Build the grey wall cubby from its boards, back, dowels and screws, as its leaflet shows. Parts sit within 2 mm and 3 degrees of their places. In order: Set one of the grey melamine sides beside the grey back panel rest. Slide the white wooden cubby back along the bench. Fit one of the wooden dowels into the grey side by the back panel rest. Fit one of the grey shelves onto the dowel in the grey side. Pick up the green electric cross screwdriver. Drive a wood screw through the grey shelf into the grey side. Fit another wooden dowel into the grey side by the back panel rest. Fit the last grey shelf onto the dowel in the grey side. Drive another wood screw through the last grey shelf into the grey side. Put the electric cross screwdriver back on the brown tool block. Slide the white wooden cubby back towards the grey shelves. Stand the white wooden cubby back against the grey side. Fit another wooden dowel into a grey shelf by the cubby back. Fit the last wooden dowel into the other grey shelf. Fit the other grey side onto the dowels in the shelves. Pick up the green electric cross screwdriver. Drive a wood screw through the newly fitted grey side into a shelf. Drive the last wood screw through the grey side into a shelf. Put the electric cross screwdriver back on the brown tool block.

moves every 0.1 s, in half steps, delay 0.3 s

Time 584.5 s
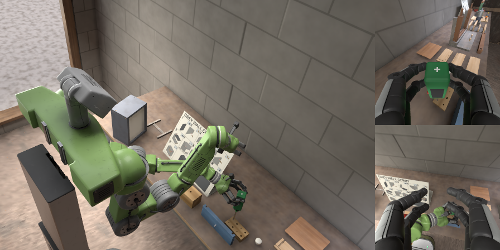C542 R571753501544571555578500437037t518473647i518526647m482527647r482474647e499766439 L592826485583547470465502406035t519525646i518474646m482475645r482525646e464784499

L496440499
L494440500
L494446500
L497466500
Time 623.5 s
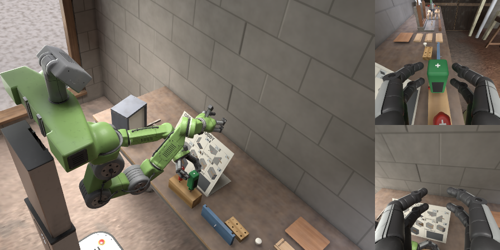C542 R555753539557542571578500437037t518473647i518526647m482527647r482473647e469777465 L533829523556548432422501437056t519536646i518464647m482465646r482536647e425791540

L444432573504480511500
L433446590507466519500
L422454605507454525500
L419458612506446526500
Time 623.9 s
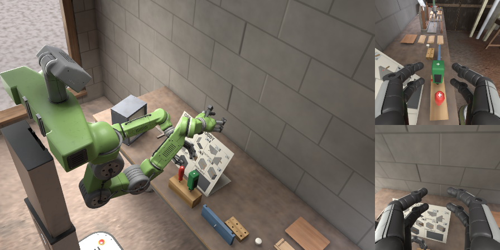C542 R555753539557542571578500437037t518473647i518526647m482527647r482473647e469777465 L524813534558550435426500433056t519536646i518464647m482465646r482536647e419790542

L418462617506442524500
L419462618506440521500e457492497
L422462615507440517500e467494498
L423462613507440514500e472494499
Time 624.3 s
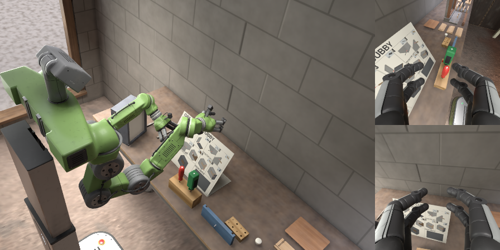C542 R555752539557542571578500437037t518473647i518526647m482527647r482473647e469777465 L507804558567563461455493411056t519536646i518464647m482465646r482536647e406789542

L424466609506442511500
L427466606506442508500
L429466600506444502500
L433468596507448501500
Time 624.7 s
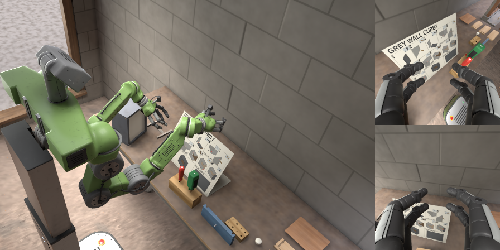C542 R555752539557542571578500437037t518473647i518526647m482527647r482473647e469777465 L491797584569572495499494400056t519536646i518464647m482465646r482536647e397788541

L438472590507452498500
L446476578507456495500
L466486545505472497500
L488494514
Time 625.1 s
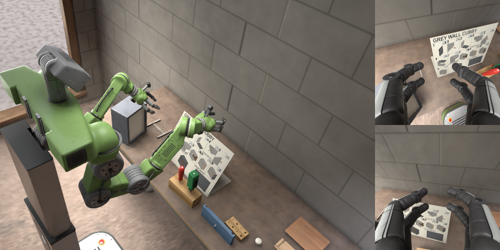C542 R555752539557542571578500437037t518473647i518526647m482527647r482473647e469777465 L476790606564573524537498407056t519536646i518464647m482465646r482536647e393786542

L499498502502498501500
hold
L498498499
hold
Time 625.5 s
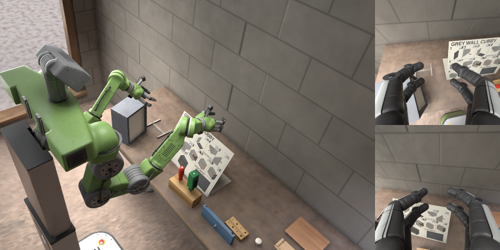C542 R555752539557542571578500437037t518473647i518526647m482527647r482473647e469777465 L470787615561571536552500414056t519536646i518464647m482465646r482536647e392786542

hold
hold
hold
hold
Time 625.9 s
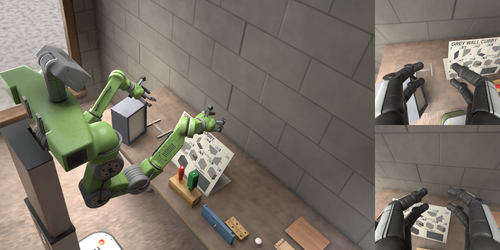C542 R555752539557542571578500437037t518473647i518526647m482527647r482473647e469777465 L470787615560571537552500414056t519536646i518464647m482465646r482536647e392786542

hold
hold
hold
hold
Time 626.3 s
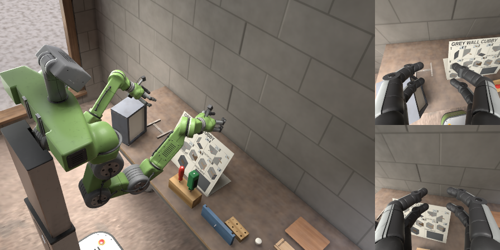C542 R555752539557542571578500437037t518473647i518526647m482527647r482473647e469777465 L470787615560571537552500414056t519536646i518464647m482465646r482536647e392786542

done
